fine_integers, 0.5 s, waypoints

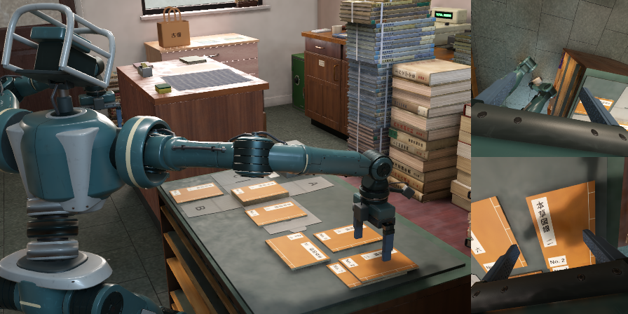R 151 -758 55, 0 1 -100, -74 -67 -1, 110. L 370 154 225, 0 0 -100, 67 -74 0, 110. Base. Camera -1055 -912 726, 87 36 -34, 37 -93 -5
15057,-75832,5461,-28615,12773,67,11000,36955,15365,22508,-29299,-11275,35,11000,0,0,0

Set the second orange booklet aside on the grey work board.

12450,-77846,4785,-28690,12657,90,11000,36995,15344,22489,-29294,-11274,33,11000,-17,0,-4
